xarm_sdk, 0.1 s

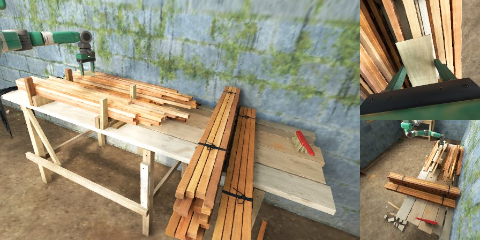R 611 167 249, 0 1 -100, -100 3 0, 74. Base. Camera -379 -926 636, 82 34 -45, 42 -90 8
arm.set_servo_cartesian([611.3, 167.4, 248.5, 179.9, 0.3, -91.7])
arm.set_gripper_position(571)
base.move(0.0, 0.0, 0.0)

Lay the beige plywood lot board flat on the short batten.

arm.set_servo_cartesian([608.3, 171.6, 224.2, 179.9, 0.3, -90.9])
arm.set_gripper_position(493)
base.move(0.0, -0.1, 0.0)
